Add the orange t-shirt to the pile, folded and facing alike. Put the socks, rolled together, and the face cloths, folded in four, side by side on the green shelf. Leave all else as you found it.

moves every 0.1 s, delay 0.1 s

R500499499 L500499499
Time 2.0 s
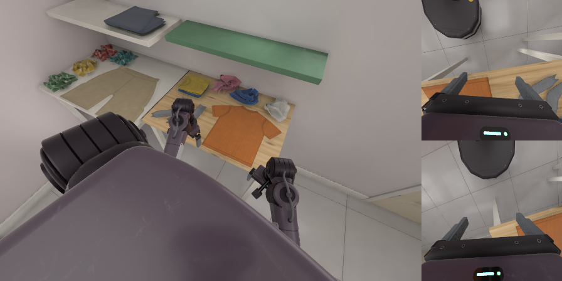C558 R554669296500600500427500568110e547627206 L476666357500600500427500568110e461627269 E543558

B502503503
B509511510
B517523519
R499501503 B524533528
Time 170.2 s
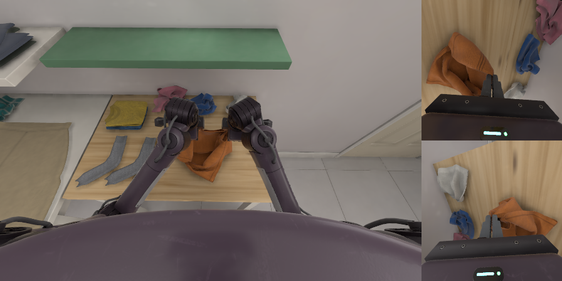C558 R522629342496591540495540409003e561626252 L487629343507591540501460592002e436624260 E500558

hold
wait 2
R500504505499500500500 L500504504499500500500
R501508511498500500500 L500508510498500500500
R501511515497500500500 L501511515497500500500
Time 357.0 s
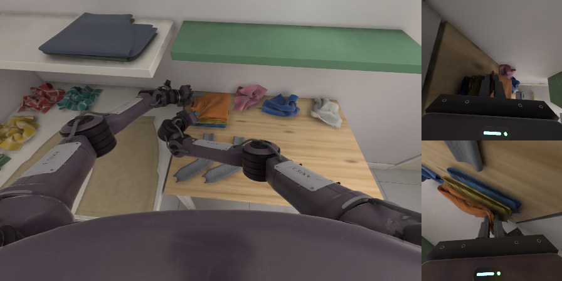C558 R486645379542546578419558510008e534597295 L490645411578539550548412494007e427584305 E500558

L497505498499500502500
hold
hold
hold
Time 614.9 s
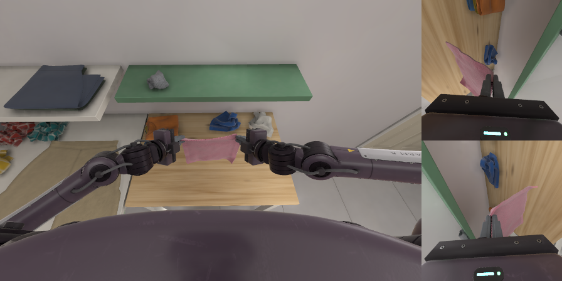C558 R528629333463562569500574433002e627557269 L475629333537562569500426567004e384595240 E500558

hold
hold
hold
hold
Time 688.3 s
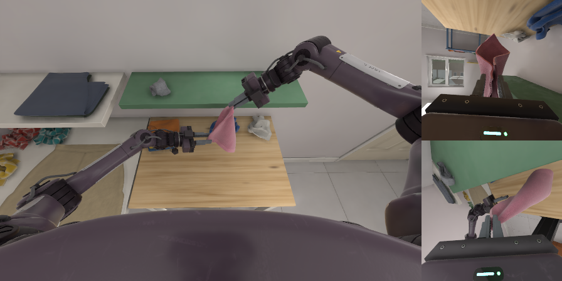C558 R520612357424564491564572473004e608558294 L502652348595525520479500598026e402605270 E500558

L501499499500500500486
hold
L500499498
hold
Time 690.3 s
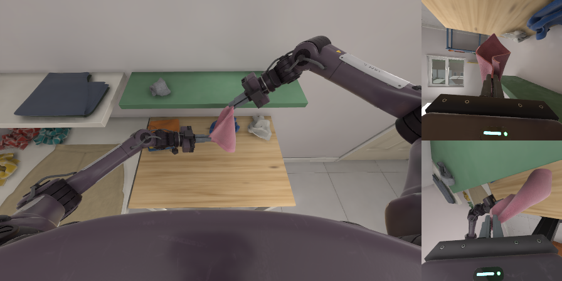C558 R520612357424564491564572473004e608558294 L502652348595525520479500598002e402605270 E500558

hold
hold
hold
hold
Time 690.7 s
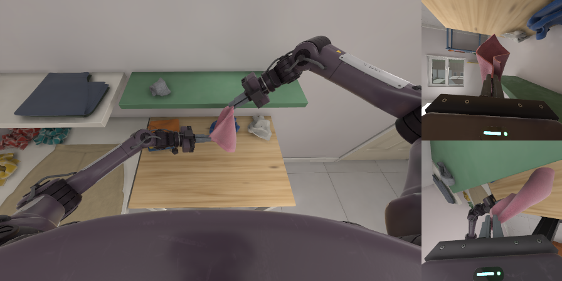C558 R520612357424564491564572473004e608558294 L502652348595525520479500598002e402605270 E500558

hold
hold
hold
hold
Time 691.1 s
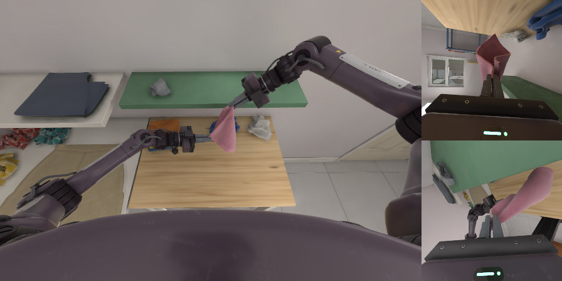C558 R520612357424564491564572473004e608558294 L502652348595525520479500598002e402605270 E500558

hold
hold
hold
hold
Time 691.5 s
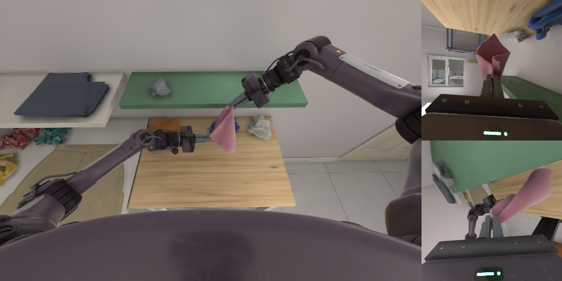C558 R520612357424564491564572473004e608558294 L502652348595525520479500598002e402605270 E500558

hold
hold
hold
hold
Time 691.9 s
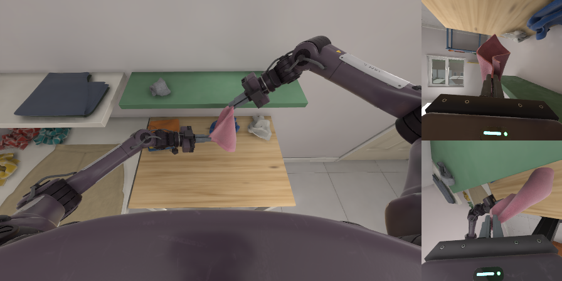C558 R520612357424564491564572473004e608558294 L502652348595525520479500598002e402605270 E500558

hold
hold
hold
hold
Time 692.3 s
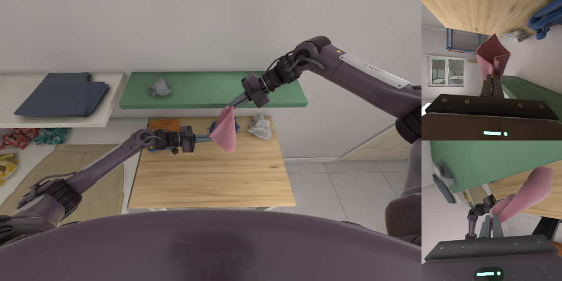C558 R520612357424564491564572473004e608558294 L502652348595525520479500598002e402605270 E500558

hold
hold
hold
hold
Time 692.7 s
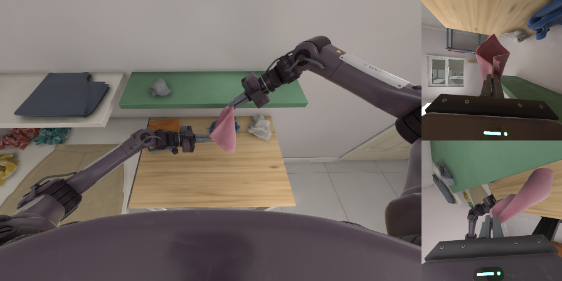C558 R520612357424564491564572473004e608558294 L502652348595525520479500598002e402605270 E500558

hold
hold
hold
hold
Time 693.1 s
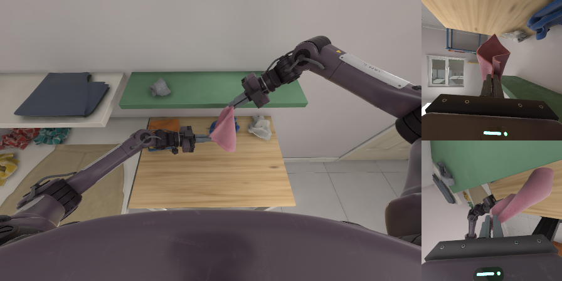C558 R520612357424564491564572473004e608558294 L502652348595525520479500598002e402605270 E500558

hold
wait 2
R500499498501502500500 L496497498502499501500
R501498498501504500500 L491494498504498503500
R501498497501506501500 L488492498505498504500
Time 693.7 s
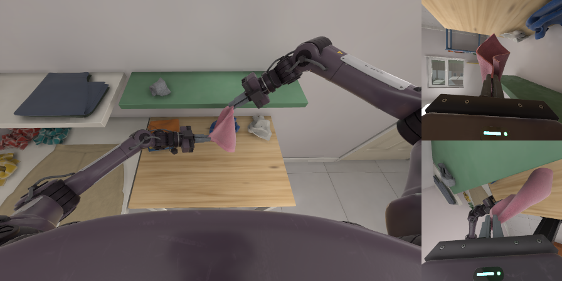C558 R521612357424564493563572472004e608558293 L501651347594526521479498598002e402605269 E500558

R501498496501507501500 L488491498505497504500
R502498497501508501500 L487492498505497504500
R502498498500508501500 L487491499506497505500
R502498498501509501500 L486489500506496506500
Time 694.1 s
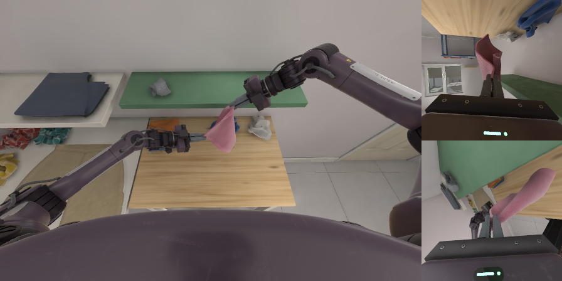C558 R521611357422563502559573466004e613560289 L495648347591530527475489596002e396603265 E500558

R502498497501510501500 L485489499507496506500
R501497497501511502500 L485488498507496506500
R501498497501511502500 L485487498508496506500
R502498497501511502500 L486486498508495506500
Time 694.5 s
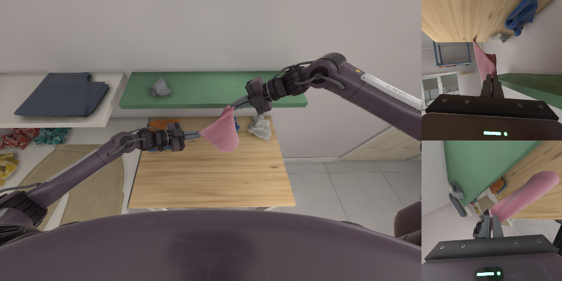C558 R522611356423562515551575458004e618563283 L489643347586535536471477593002e390598260 E500558

R502498497500512502500 L486486499508495507500
R501499497500513501500 L487485499508495508500
R501499497501513501500 L488485499509495508500
R501499497501513502500 L489484499509496508500
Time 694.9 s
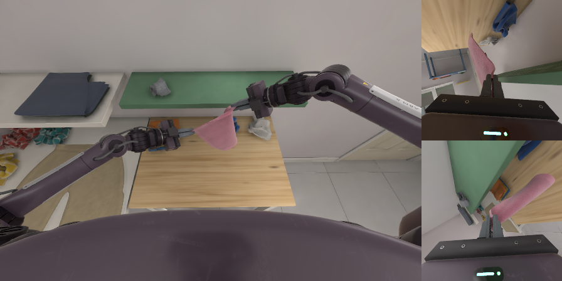C558 R523610356426560530542576450004e622564277 L483637347579539547468462587002e384593255 E500558

R501499496501513502500 L490484499509496509500
R500499496502512502500 L492484500509497511500
R500499497502512501500 L493484500509498512500
R500500497501513501500 L493484502509499513500
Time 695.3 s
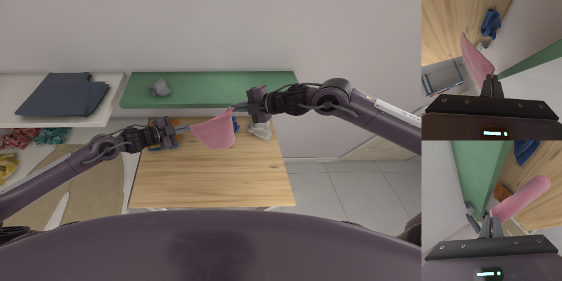C558 R523610355431557545530578445004e624565271 L479630348570544556471446579002e380587253 E500558

R500500496502513502500 L493484503508499513500
R500501496502512502500 L494483503508498513500
R500500496502512501500 L495482503509498513500
R500500496502513501500 L495482503509499513500e499493507
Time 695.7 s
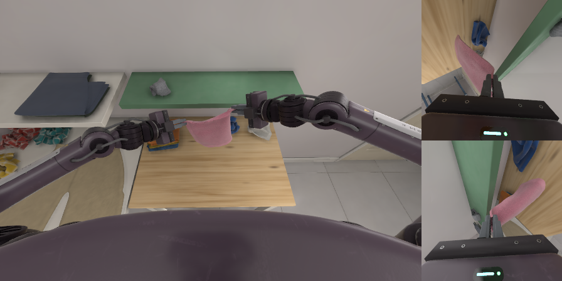C558 R523611354440555558517580442004e626566268 L476623349560549564481432571002e379583253 E500558

R500500496501513502500 L495481504509499513500
R500500497501512502500 L495479504508498513500
R500499498502512501500e498503505 L495478504508498513500
R500497499502509501500 L495475505507499509500
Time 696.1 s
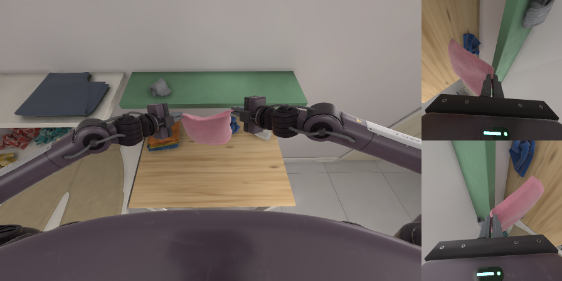C558 R523611353451553570505581442004e625568268 L474615352548551571494421561002e378580256 E500558

R499492500502506500500 L494472505505499506500
R498484502502503499500 L494469505503499503500
R498475504503502499500 L495466506502499501500
R499468506 L495463507502499501500
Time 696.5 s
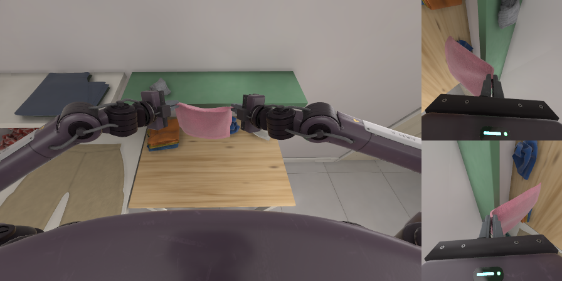C558 R522606354458550575500583445004e624568271 L471602354543550575500417555002e378578259 E500558

R498462507502501500500 L495461507502498501500
R497458507502502499500 L495461507502498501500
R497456508502502499500 L495461507502499501500
R497455509502501499500e489483521 L496461507502499501500
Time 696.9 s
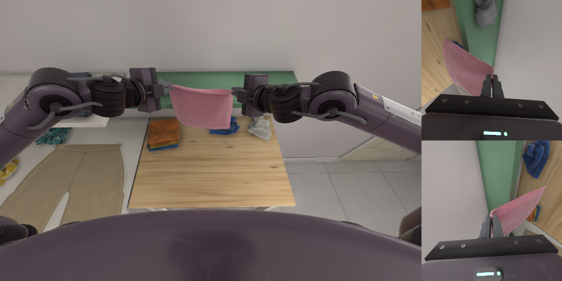C558 R521589357460548578500585447004e622564276 L469585358540548578500415553002e379575265 E500558

R497456508502501500500 L496462507502499501500
R497458507502501500500 L496464506502499501500
R497461507 L497466505
R498464506501501499500 L498469505502499500500
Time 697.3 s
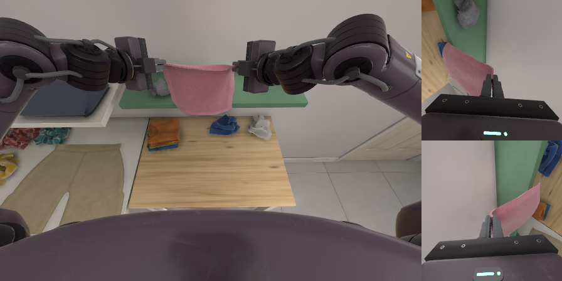C558 R520570361461547579500586449004e618557284 L467569361538547579500414551002e382572274 E500558

R499470505502502499500 L498474504
R499482502 L499484502501499501500
hold
R501498499 L501499498
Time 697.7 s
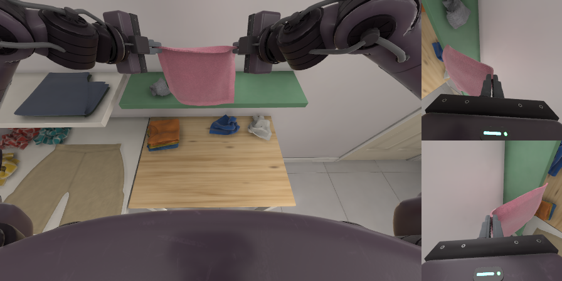C558 R519560363463546580500587450004e614552289 L466560363537546581500413550002e385568280 E500558

hold
hold
hold
hold
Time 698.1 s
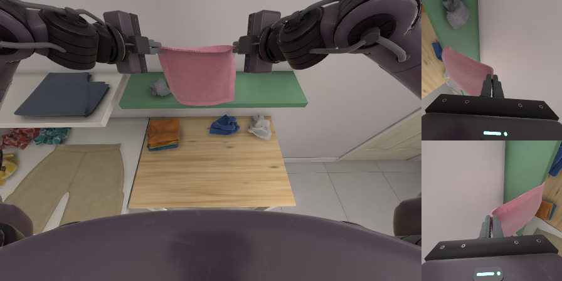C558 R519560364463546581500587450004e613551289 L466560363537546581500413550002e385568280 E500558

hold
hold
R500499498
hold
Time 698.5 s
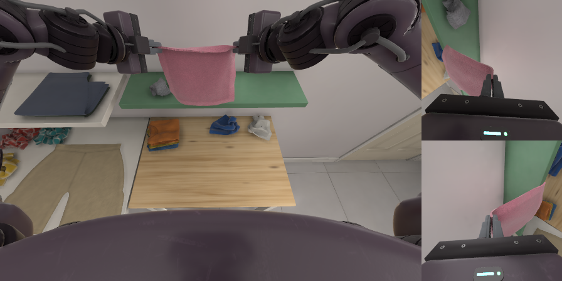C558 R519560364463546581500587450004e613552289 L466560363537546581500413550002e385568280 E500558

hold
R501500503499500501500 L500500504500501500500
R501501509 L500501509499501500500
R500503513499500500500 L501503512498500500500
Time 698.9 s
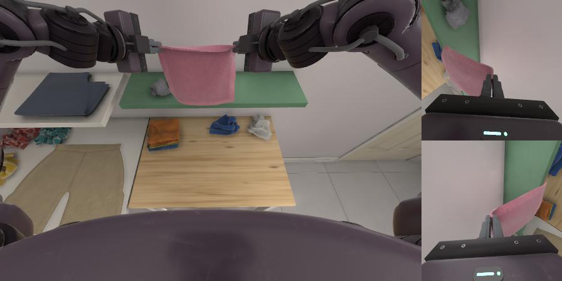C558 R520560365462547580500586450004e613552290 L466561365538547580500414550002e385568281 E500558

R500504514498500500500 L501503514498500500500
R501505515497500500500 L500504515498500500500
R501506515498500500500 L500505516498500500500
R501507515498500501500 L501506516498500500500
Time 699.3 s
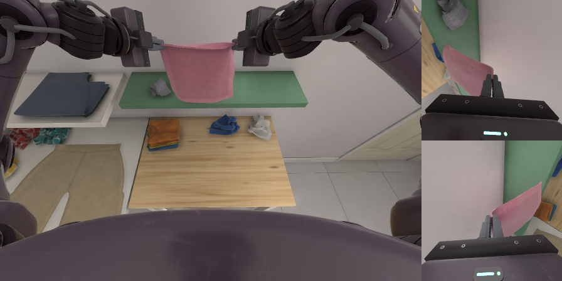C558 R519563372462550578500584446004e611553291 L466563372538550578500416554002e388569284 E500558

R501507516497500501500e495500505 L500507517498500500500
R501509518497500500500 L500509517498500500500
R500511518498500500500 L500512518497500500500
R500514518497500500500 L500514518497500500500
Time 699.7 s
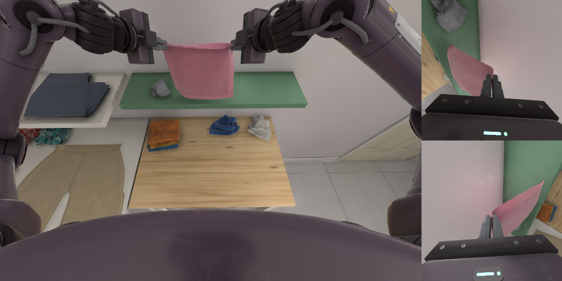C558 R520568380462553576500582443004e609554294 L466568380538553576500418557002e391570287 E500558

R501515518497500500500 L500515518497500501500
R501517517497500500500 L500516518497500501500
R501517517497501500500 L500517517498499500500
R501517517 L500517517498499500500
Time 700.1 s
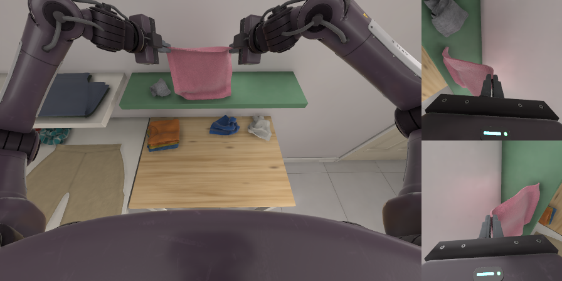C558 R520575389462557573501579439004e606556296 L466575389538556573500421561002e395572290 E500558

R501518517499500501500 L499518517
R501518517499500501500 L499518517499500500500
R501518518499500500500 L499518517499500500500
R501518517499500500500 L500518517499500500500
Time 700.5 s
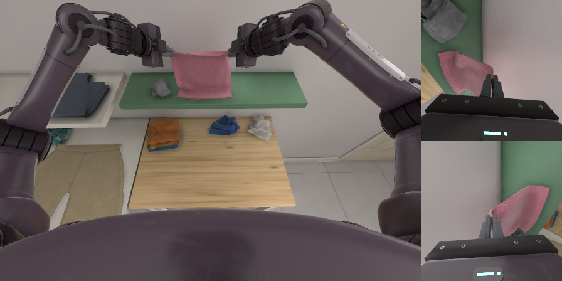C558 R520583397462558572500578437004e602559298 L466583397538558572500422563002e398574292 E500558

R501518516 L500518517499500500500
R501518516499501500500 L500518516499500500500
R501517516498501500500 L500517515
R500516515 L500516515499500500500
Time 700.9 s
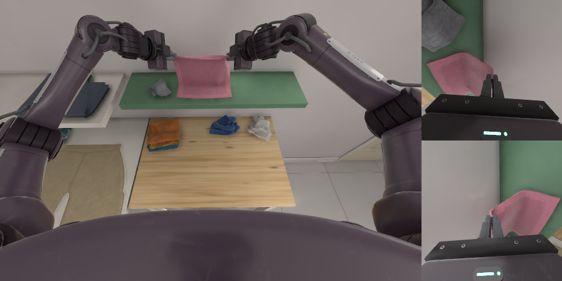C558 R520592405462559571500577436004e598562301 L466592405538559571500423564002e402576295 E500558

R500516514499500500500 L500516515
R501516514 L500515514499500500500
R501514514499500500500 L500514513
R501513512 L500513512499499500500
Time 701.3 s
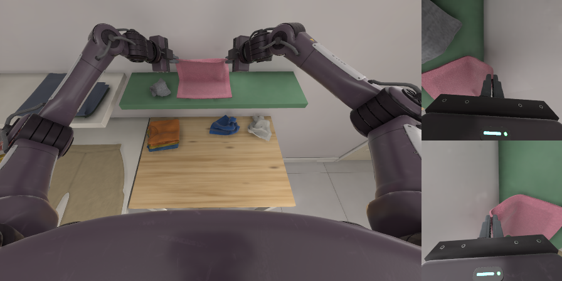C558 R520600413462560570500576435004e593564303 L466599413538560570500424565002e406576297 E500558

R500512511 L500512511
R500511509499500500500 L500511510499500500500
R501510508 L500510509
R501508508 L500509508
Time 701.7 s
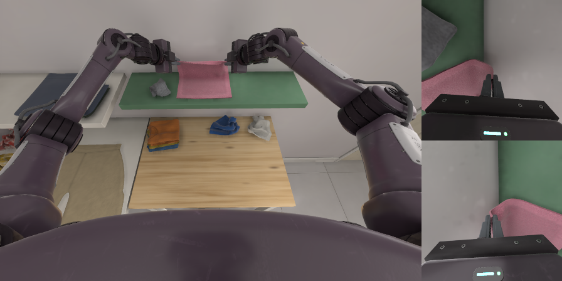C558 R520605418462561569500575434004e588565305 L466605418538561569500425566002e411576300 E500558

R501507506 L500507506
R501504502 L500503502
hold
hold
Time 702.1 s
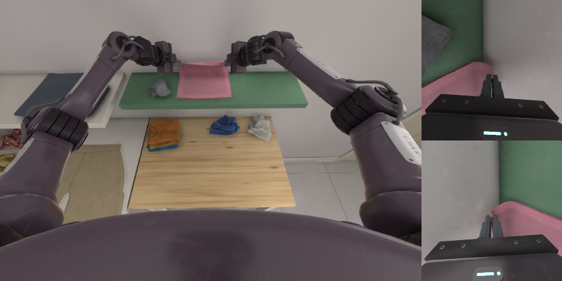C558 R520608421462561569500575434004e585565306 L466608421538561569500425566002e414576302 E500558

L500499497
hold
R500499499499500501500
R500499497 L500499497499500501500
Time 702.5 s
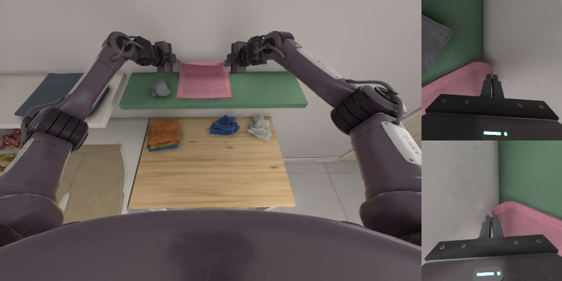C558 R520608421462561569500575434004e585566307 L466608421538561569500425566002e414576302 E500558

R501498493 L500498493
R502498490 L501498488
R502497487 L500498485
R501497486 L500497485
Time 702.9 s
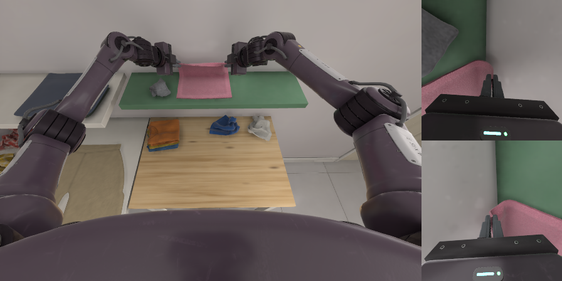C558 R520608418462562569500575433004e586566306 L466608418538562569501425567002e412576301 E500558

R501498486499501500500e505496499 L500498485
R501499486e505496499 L500499484
R502498486e505500498 L500500483499499500500
R502499485e505503497 L500499482
